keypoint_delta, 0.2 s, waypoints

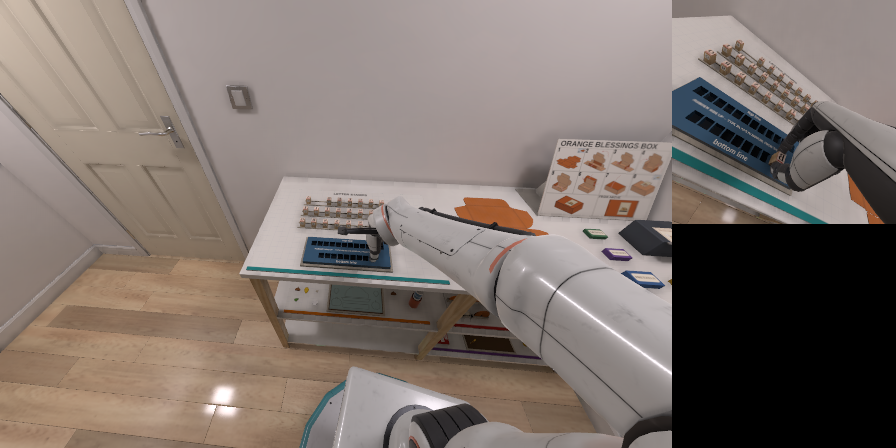R 124 576 457, 2 100 -3, 12 3 99, 7, tips 23 45 176, 23 82 179, 9 63 89, -14 61 79, -31 60 72. Base. Camera 633, 0 70 71, 100 0 0

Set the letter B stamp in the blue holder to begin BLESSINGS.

R499508500502499508500499494t500509498i501490497m500500501r499500500l501500501 B500500500
